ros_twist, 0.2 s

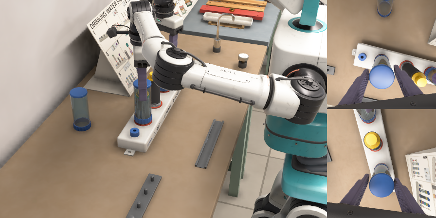R 525 -151 1020, 0 0 -100, 93 -36 1, 66. L 523 60 1019, 0 0 -100, 40 -92 0, 66. Base. Camera 51 1238 1807, 27 -78 -56, -95 -32 0

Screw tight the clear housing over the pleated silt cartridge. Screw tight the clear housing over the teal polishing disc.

right_twist: {linear: {x: 0.004, y: 0.001, z: -0.001}, angular: {x: 0.00, y: -0.01, z: 2.03}}
right_gripper: {position: 0.066}
left_twist: {linear: {x: 0.000, y: 0.000, z: -0.002}, angular: {x: 0.00, y: 0.00, z: 1.99}}
left_gripper: {position: 0.066}
cmd_vel: {linear: {x: 0.000, y: 0.000}, angular: {z: 0.00}}
